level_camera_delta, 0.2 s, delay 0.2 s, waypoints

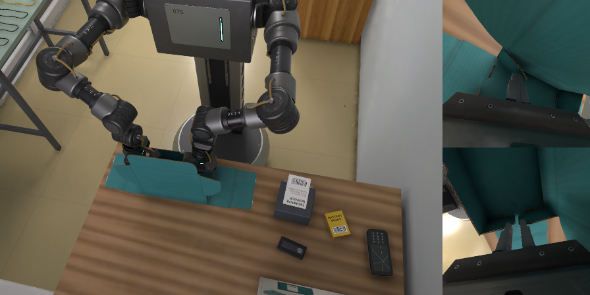R -332 1164 645, 4 100 -1, -22 0 -97, 18. L -147 1180 569, -23 83 -51, -96 -27 -1, 0. Base. Camera 1239, -4 85 52, 100 5 0

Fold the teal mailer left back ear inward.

R499504500501500500501 L490502491489512487500
